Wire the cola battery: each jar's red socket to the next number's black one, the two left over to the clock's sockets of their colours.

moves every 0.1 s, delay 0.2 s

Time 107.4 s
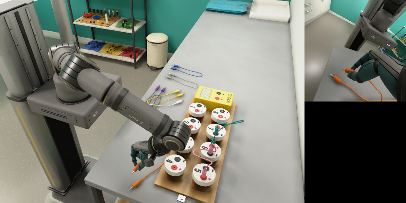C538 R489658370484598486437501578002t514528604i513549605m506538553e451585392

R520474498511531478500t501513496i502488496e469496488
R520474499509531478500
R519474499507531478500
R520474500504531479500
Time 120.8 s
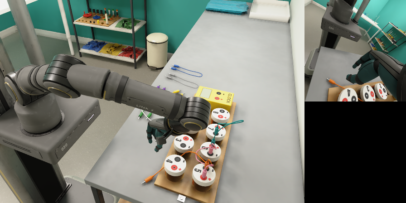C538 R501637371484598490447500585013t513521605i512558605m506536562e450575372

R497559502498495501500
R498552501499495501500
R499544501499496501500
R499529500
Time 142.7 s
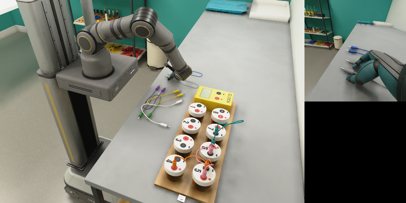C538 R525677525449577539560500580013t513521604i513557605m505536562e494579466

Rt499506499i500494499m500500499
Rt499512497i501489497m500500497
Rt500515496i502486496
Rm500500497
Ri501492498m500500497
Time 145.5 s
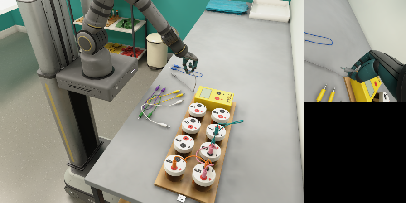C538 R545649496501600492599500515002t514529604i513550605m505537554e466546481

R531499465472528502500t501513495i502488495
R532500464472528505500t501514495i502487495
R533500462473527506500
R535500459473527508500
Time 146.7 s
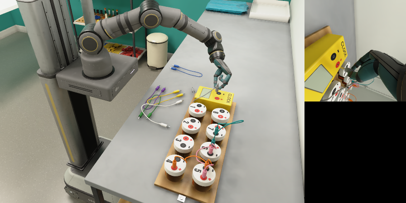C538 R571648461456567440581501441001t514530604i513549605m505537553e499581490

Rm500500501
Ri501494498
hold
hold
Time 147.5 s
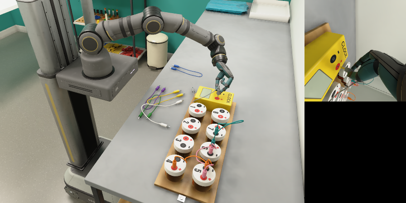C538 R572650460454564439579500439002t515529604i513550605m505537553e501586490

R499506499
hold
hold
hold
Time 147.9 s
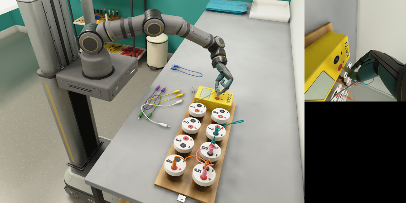C538 R572652460453562438579500439002t515529604i513550605m505537553e501589491

R500500499
hold
hold
Rt500508498i501493498
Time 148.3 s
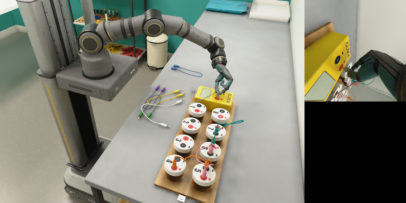C538 R572652460453562438579500439002t515529604i513550605m505537553e501589491

R500501500t501511497i502490497
R500504500t501511496
R499508500t501511496i502488496m500500499
R499509500
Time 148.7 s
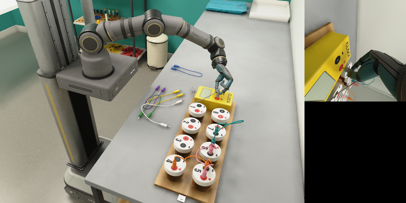C538 R572652460453562438579500439001t514529604i513550605m505537553e501589491

R499508500t501512496i501487495
Rt502514495i502485494
Rt502517494i503483493
R499503499t503519492i504480491
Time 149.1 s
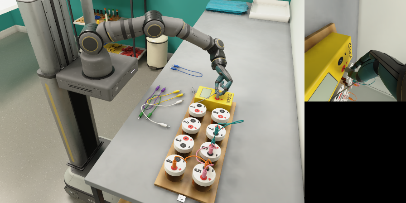C538 R572654460453562438579500439001t514530604i513549605m506537553e502590491

Rt503521491i504478490
Rt504523489i505476488
hold
Rt503517493i504482492
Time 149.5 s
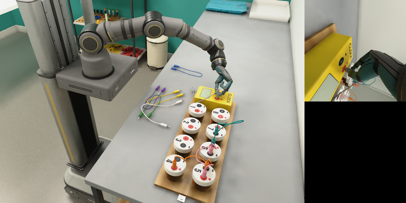C538 R572655460453562438579500439000t513531604i513549605m506537553e502591491

Rt501506498i501494498
Rt500499500i500501500
Rt500499500i500501500
Rt500498500i500501500
Rt500498500i500502500
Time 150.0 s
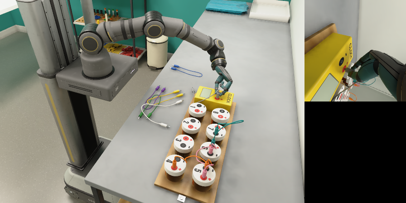C538 R572655460453562438580500439001t513530604i513550605m506537553e502591491

Rt500494500i500505500m500500502
Rt500493500i500506500m500498503
Rt500495500i500504500m500500504
Rm500500505
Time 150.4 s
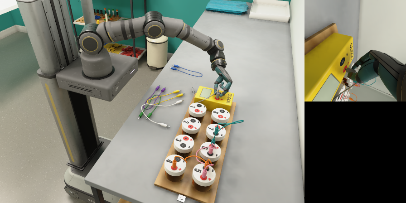C538 R572655460453562438579500439006t513527604i513553605m506537553e502591491

Rm500500505
R501497501m500500502
R502495503501500500500m500500502
R503491508503498498500m500500502
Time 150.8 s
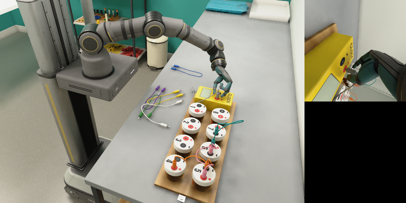C538 R572655460453562438579500439012t513522604i513557605m506536559e502591491

R503486513506496496500
R500479519511492492500m500500502
R495473523517489489500
R486467527523486487500
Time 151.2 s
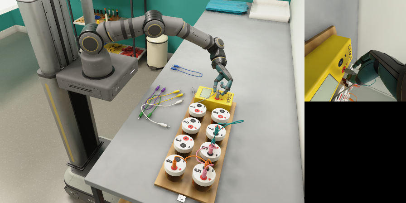C538 R573653462454564439580500441012t513522604i513557605m506536561e501589491

R477464529527484486500
R471464530530482486500
R467470529532482487500
R468483527533481488500
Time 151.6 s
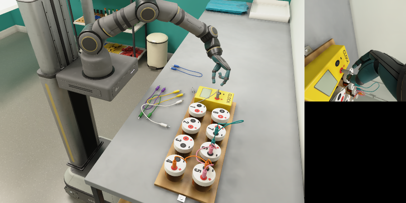C538 R571645470471580448587500452012t513522604i513557605m506536562e493569487

R470498525533482490500
R473514522534482492500
R475527520534482493500
R478536518533483495500
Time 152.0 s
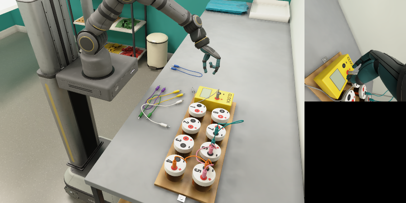C538 R563639480492596474595500470012t513522604i513557605m506536562e476552481

R480542516531484496500
R482545515526486498500
R485546513521489499500
R488542511515492499500
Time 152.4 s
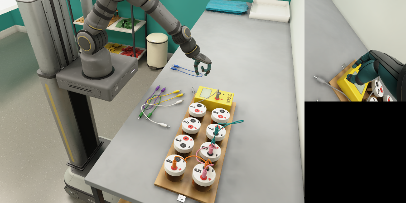C538 R556648487501600506599500488012t513522604i513557605m506536562e471550476

R491536507510495500500e523517503
R495525504e516512501
Re509508499
hold
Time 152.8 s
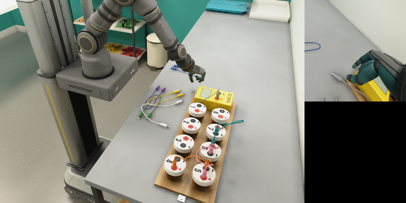C538 R552661492501597526600500498012t513522604i513557605m506536562e478554477

hold
hold
hold
R500504501
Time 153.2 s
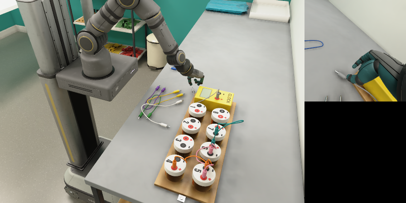C538 R552665492500596527600500499012t513522604i513557605m506536562e481556476

R500510503
R499518506500499500500
R499525507500498500500
R499526506
R500525504
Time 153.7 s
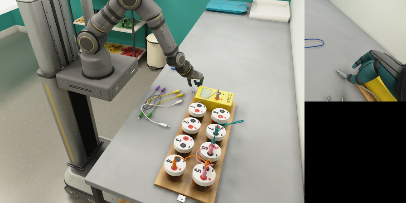C538 R551668494500596528600500500012t513522604i513557605m506536562e482557477

R500521501
R500516500
R500511499
hold
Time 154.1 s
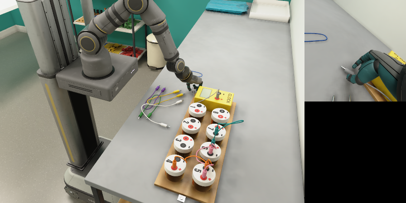C538 R551676495499596528600500501012t513522604i513557605m506536562e487562480

R499503500
hold
R499503500500500500500t500503500i500497499
Rt501508499i501491498m500500498
Rt501513497i502486496m500500497
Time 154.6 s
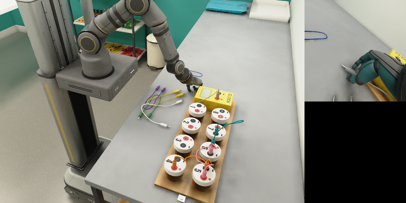C538 R552677495500596528600500501012t513522604i513557605m506536562e489564481

Rt499498501i499503501m500500501
Ri498508502
Rt498493502i498509502
Rt498493501
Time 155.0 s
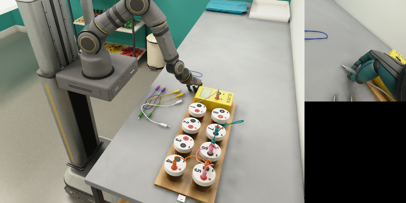C538 R551677495500596528600500501005t514526604i514552604m506536561e489564481

Rt498492501
Rt498492501i500504501
Rt498492501i500504501
Rt498494501i500503500
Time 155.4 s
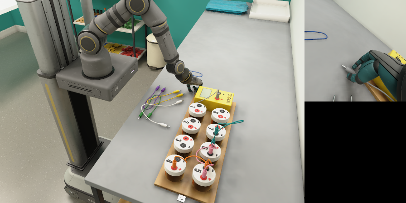C538 R552677495500596528600500501009t513524604i513556605m506536563e489564481

Rt499503500i500496500
hold
Rt499504500i500495500
Rt499505500i500494500
Ri500494500
Rt500505500i501494500
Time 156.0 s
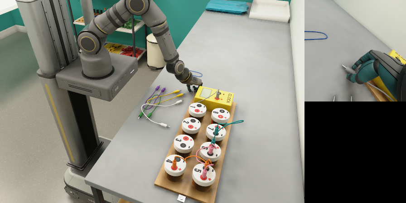C538 R552677495500596528600500501009t513524604i513554606m506536563e489564481

Rt499506500i501493500
Rt499507499i501493499
Rt500506498i501495498
Rt500511496i502490495m500500498
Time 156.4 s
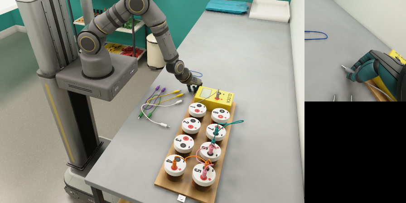C538 R551677495500596528600500501004t514525605i513548606m506536563e488564481

Rt501517494i503486493m500500497
Ri502486494
Rm500500497
Rm500500497
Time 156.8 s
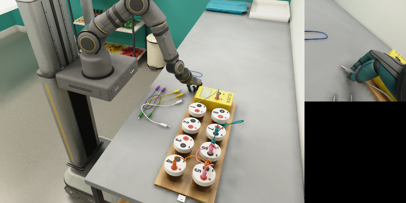C538 R551677495500596528600500501003t514525605i515546605m506536561e488564481

hold
Rm500500497
R500501500
R500498500
